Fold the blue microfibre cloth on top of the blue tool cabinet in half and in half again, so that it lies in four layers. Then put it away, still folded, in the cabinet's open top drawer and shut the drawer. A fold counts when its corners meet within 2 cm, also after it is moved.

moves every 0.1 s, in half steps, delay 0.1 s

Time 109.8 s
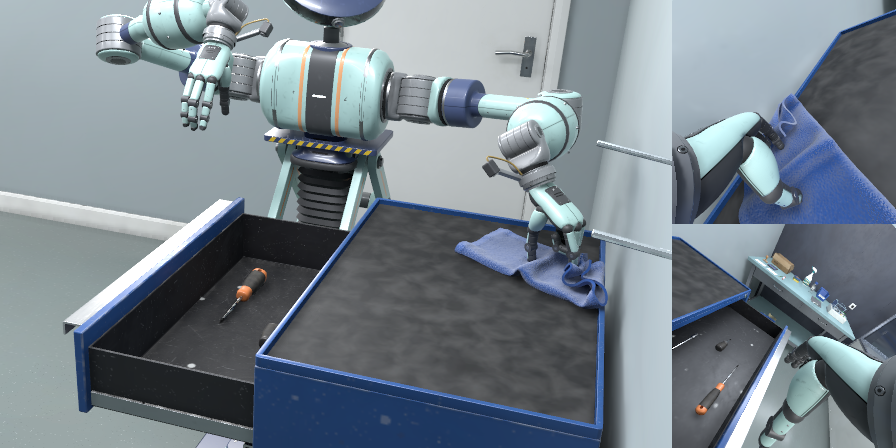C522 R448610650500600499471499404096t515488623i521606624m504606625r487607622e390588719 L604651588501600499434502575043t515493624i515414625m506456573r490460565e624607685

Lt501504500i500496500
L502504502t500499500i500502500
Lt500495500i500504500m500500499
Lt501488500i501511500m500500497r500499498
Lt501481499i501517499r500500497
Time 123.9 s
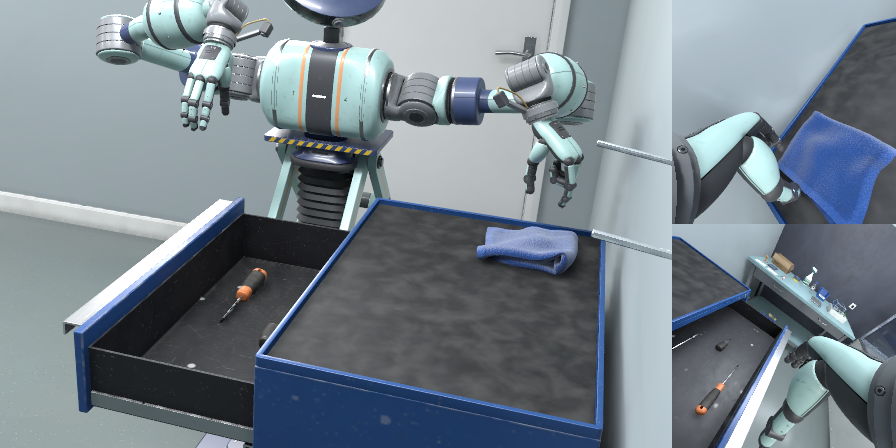C522 R448610650500600499471499404096t515488623i521606624m504606625r487607622e390588719 L605631620492600504429491570033t515487624i515420625m507457574r490460566e636606703

L476502540494528491500
L482500531495522493500
L493500519498512498500
L499500508
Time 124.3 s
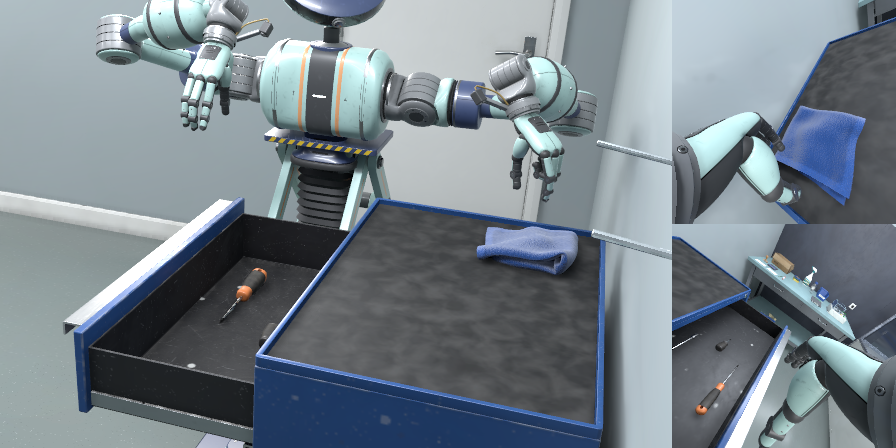C522 R448610650500600499471499404096t515488623i521606624m504606625r487607622e390588719 L600632628500600500444500583037t515489624i515418625m507456575r490460566e639613708

hold
hold
L495502495500490500500t500498500i500502500
L486506487498480500500t500495500i500505500
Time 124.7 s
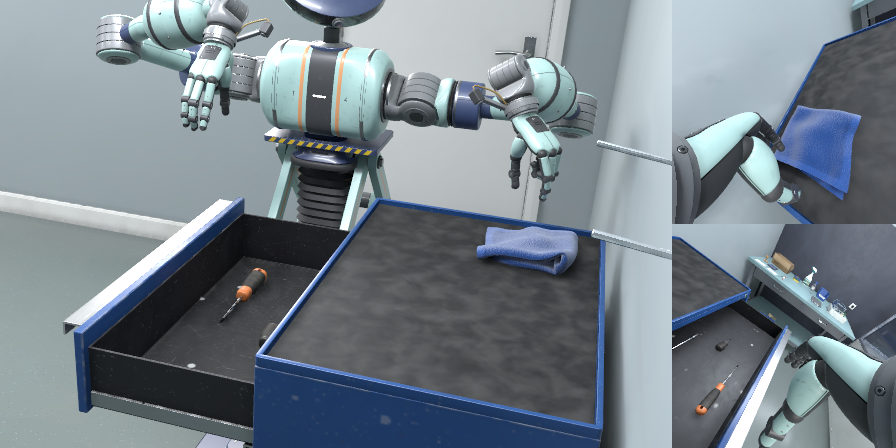C522 R448610650500600499471499404096t515488623i521606624m504606625r487607622e390588719 L599632629500600500445500584037t515489624i515418625m507456575r490460566e639614709

L480510478498472500500t500495500
L476512473500466500500t500495500i500505500
L473512471500462498500t500496500i500505500
L473512471498462498500t500496500
